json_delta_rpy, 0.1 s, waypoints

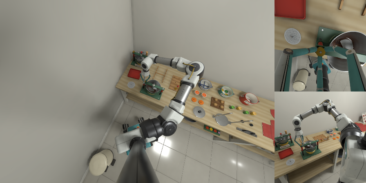R 518 -268 989, -1 0 -100, -87 -50 1, 22, tips 0 -16 198, 15 10 199, -15 7 199. Camera 49 -27 1892, 38 -13 -92, -32 -95 0

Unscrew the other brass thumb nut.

{"arm": {"position": {"x": 0.8, "y": -2.5, "z": 0.8}, "rotation": {"roll": 0.1, "pitch": -0.3, "yaw": 62.6}, "grip": 0.11, "thumb": {"thumb_x": 0.0, "thumb_y": 24.7, "thumb_z": -9.8}, "index": {"index_x": -30.3, "index_y": -23.7, "index_z": -15.9}, "middle": {"middle_x": 34.5, "middle_y": -14.0, "middle_z": -15.8}}}
